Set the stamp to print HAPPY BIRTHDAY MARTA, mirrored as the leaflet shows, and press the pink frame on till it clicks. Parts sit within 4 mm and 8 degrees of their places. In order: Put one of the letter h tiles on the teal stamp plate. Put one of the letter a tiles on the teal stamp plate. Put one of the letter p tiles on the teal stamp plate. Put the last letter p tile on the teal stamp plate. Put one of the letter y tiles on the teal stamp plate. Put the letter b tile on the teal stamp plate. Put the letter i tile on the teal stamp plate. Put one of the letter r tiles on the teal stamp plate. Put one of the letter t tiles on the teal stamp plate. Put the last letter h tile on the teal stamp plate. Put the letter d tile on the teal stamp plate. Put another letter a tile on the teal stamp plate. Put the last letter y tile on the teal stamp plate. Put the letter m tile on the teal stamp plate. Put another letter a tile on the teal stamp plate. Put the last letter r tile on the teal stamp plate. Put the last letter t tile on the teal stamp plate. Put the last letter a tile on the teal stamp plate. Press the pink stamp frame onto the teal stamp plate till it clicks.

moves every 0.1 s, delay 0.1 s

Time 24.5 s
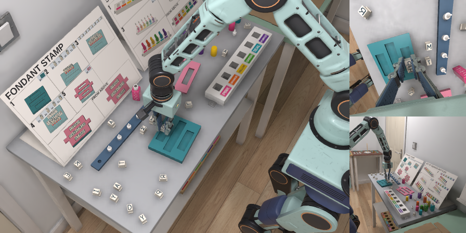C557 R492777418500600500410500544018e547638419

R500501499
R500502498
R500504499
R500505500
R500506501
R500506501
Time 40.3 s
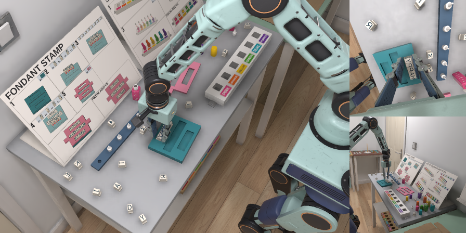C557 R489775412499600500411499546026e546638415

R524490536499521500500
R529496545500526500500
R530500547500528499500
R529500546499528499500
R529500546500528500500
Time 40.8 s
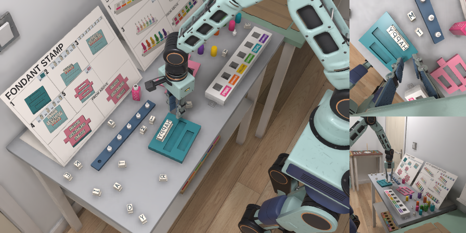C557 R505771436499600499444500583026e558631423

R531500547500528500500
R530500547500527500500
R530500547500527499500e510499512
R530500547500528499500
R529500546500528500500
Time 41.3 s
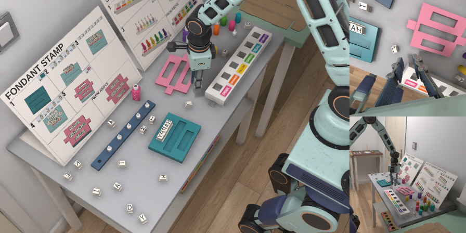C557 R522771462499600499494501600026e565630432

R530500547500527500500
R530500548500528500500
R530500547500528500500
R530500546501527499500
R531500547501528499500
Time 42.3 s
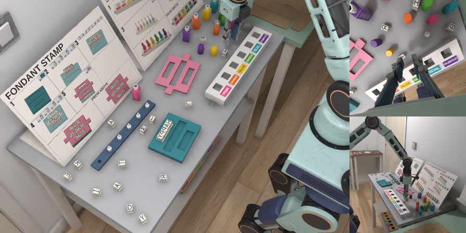C557 R554771511500600500582501558026e573638450

R530500546500527500500
R530500547501527500500
R527502543501525500500
R523504536501522500500
R515507524501514500500
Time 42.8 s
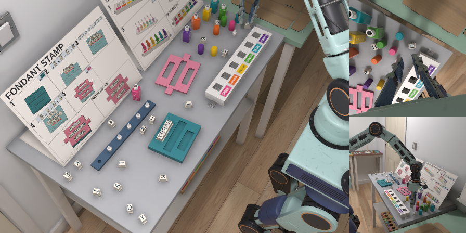C557 R569771535500600499599501511026e577649463

R508509513501507500500
R503507505500503500500
hold
hold
hold
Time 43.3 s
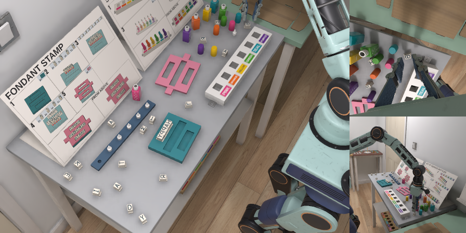C557 R573774540499600499600501500026e579655467

R499501499501501500500
R499503499
R499508500
R500514500
R500518500
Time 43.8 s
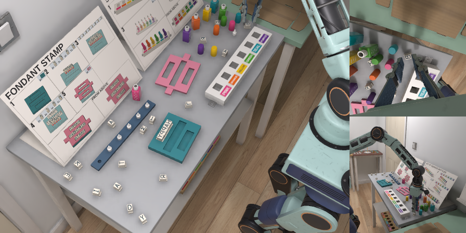C557 R572777540499600500600501499026e578656467

R500517500
R500512500
R500505501
R500501500
hold
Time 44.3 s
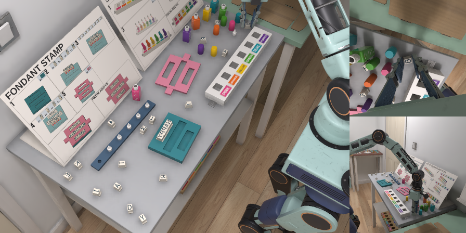C557 R573783540499600500600501499026e578660469

R500501500500500500486
hold
R500500500
hold
hold
hold
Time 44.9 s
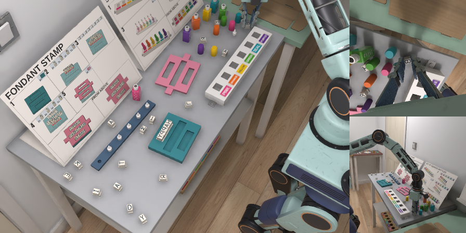C557 R572783540499600500600501499018e578660469

R500491500
R500482500
R500474499
R499473497
R493475488500502499500
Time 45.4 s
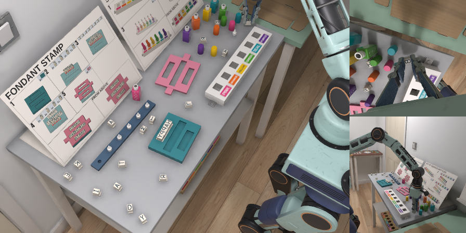C557 R573777540499600500600501499018e578656467

R486481475499503499500
R479490463499504500500
R474497455499505500500
R472500453500506500500e481480470
R472500452500505500500
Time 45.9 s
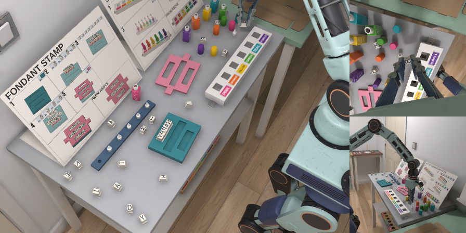C557 R564768525500600500600500493018e574643456

R474501453499505500500
R473501452499506500500
R473501452499505500500
R472500451499505500500
R473500453499505500500
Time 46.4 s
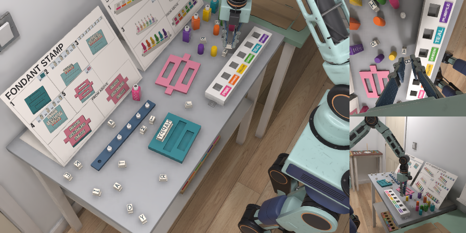C557 R549768499500600501599501483018e565634439

R473501453499505500500
R472501452499506500500
R472500451499506500500
R473500452499505500500
R473500452499505500500
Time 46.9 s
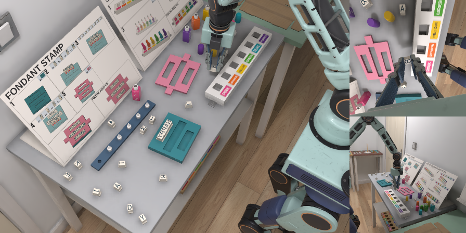C557 R534769473500600500596500473018e559629423

R473501452500505500500
R472501452500505500500
R473500452499505500500
R473500452499506501500
R473500452499506501500
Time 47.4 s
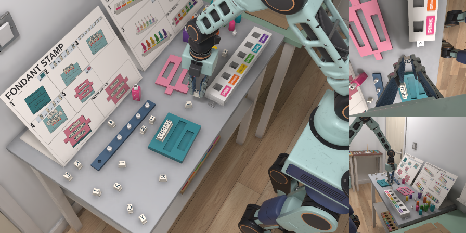C557 R519769447500600500593500464018e554628406

R475502455499505500500
R481509468500503500500
R489517482500502500500
R495518493
R499516498
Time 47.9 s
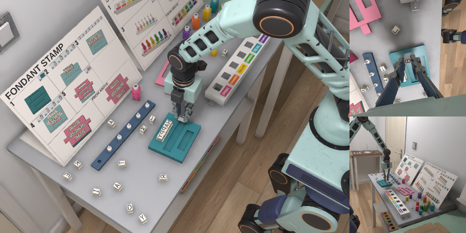C557 R507773427500600501590500456018e549632394

R500510500
R500506500
hold
hold
hold
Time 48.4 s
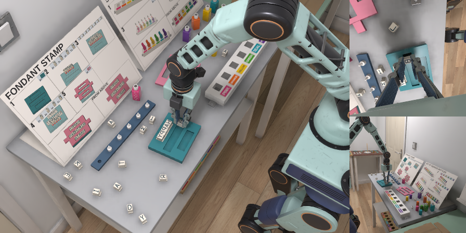C557 R507778426500600500590500456018e546634396

hold
hold
R501500500
hold
hold
R500500501
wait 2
R501499501
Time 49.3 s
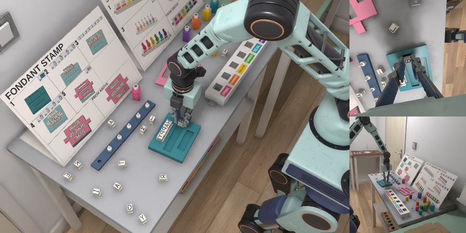C557 R507778427500600500590500456018e546634396

R502498502
R501501502
R500504501
R500506501
R501505501
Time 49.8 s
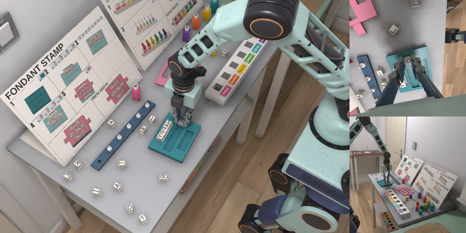C557 R508779427500600500590500456018e546634397

R501503501
hold
R500501500
hold
R500501500500500500510
R500501500500500500508
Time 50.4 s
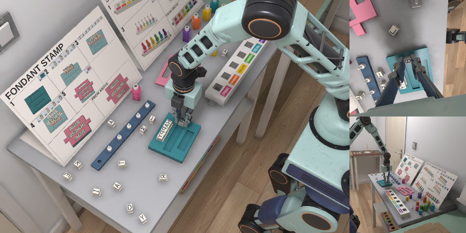C557 R508779428500600500590500456018e545635397

R500501500
hold
R500498500
R500490500
R499482498
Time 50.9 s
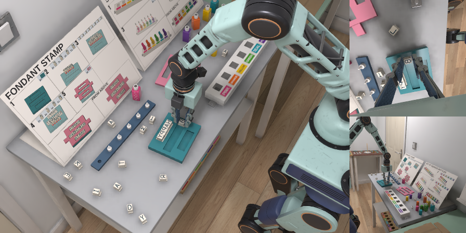C557 R508778428500600500590500456026e546634397

R490480490500499500500
R480483481500498500500e503497480
R470490471500497500500
R463496464500497500500
R461500463500497500500
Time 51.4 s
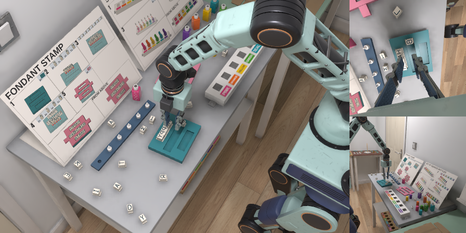C557 R497771418500600500591500459026e548633389

R460500463500496500500
R460500462500496500500
R460500462500496501500
R461501462500496501500
R461500463500496501500
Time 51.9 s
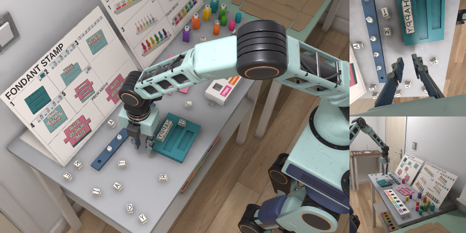C557 R475771398500600500594500465026e541642378

R461500462500496501500
R460500462499496500500
R461500463499497500500
R461500463500497501500
R464501466500496502500
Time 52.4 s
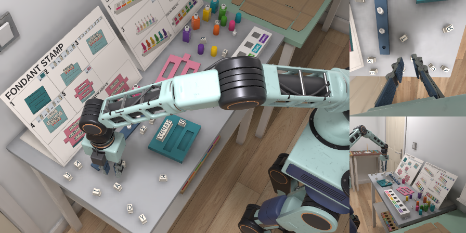C557 R452771375501600501596499472026e531662370

R469503471
R481508484499499501500
R492512494499499501500
R498508499
hold
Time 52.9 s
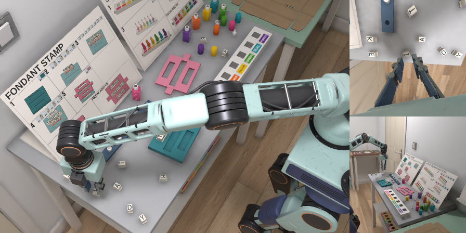C557 R443775367500600500597500475026e526675369

hold
hold
R499506501
R499513501
R499518501
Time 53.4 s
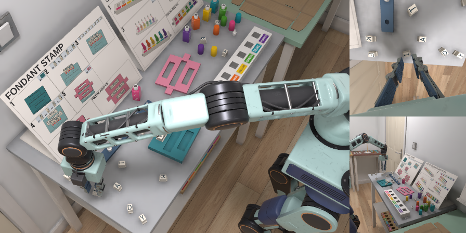C557 R443777367500600500597500475026e526675369

R499517501
R500512500
R500506500
hold
hold
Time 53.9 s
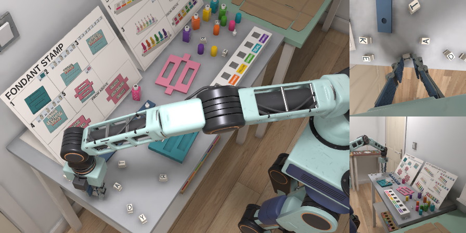C557 R443783367500600500597500475026e525680370

R500500500500499500486
hold
hold
hold
hold
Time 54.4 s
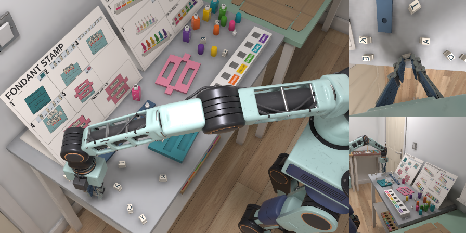C557 R443783367500600500597500476018e525680370

hold
R500493500
R500485500
R502474502500501500500
R507470506
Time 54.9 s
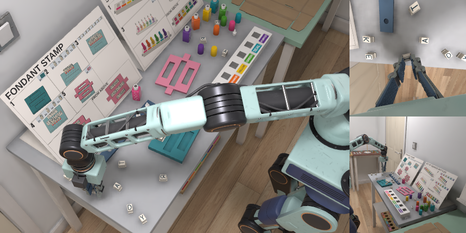C557 R443779367499600500597501476018e525678370

R519474516500502499500
R531484527500503499500
R537492533500504500500e519458501
R538497534500504499500
R538500534501504499500
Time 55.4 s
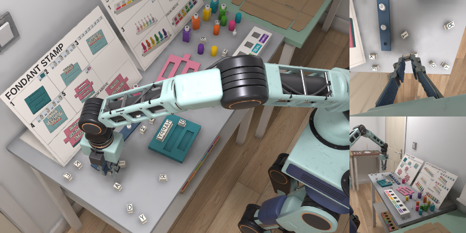C557 R457769380499600499596501471018e533657370

R538501534501504499500
R539501535500504499500
R538500535500504499500
R537500534500503499500
R538500534501503499500
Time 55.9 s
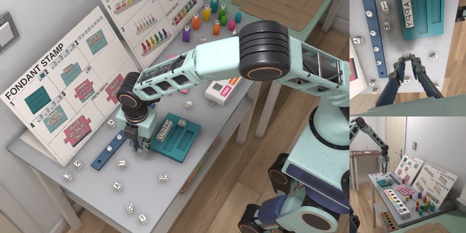C557 R478769398499600500593501464018e542642377

R538500534501504499500
R538501534500504499500
R536502533500504499500
R534503531500504499500
R527508524
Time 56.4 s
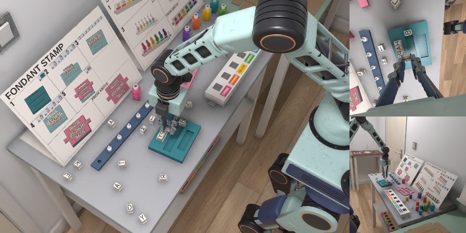C557 R498769417500600500591500458018e548633386

R518513515500502500500
R509516508
R502514502
R499510500
R499506500
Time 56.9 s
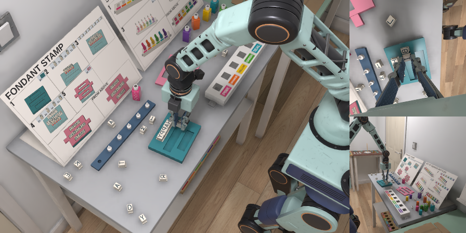C557 R505776422500600500590500455018e547633392

R500502500
hold
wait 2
R500501500
R500503500
R500504501
